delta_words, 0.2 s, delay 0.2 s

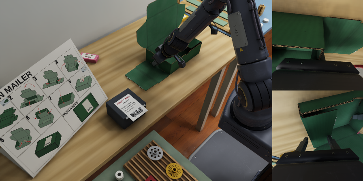R 250 729 1037, -50 85 18, -70 -28 -65, 68. L 92 786 891, -36 85 37, -72 0 -70, 2. Base. Camera 808, 0 74 67, 100 0 0

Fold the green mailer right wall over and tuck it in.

R down 28 away 1 tipaway 8 tipright 9 open 1 L down 3 away 1 tipaway 0 close 2 B500500500
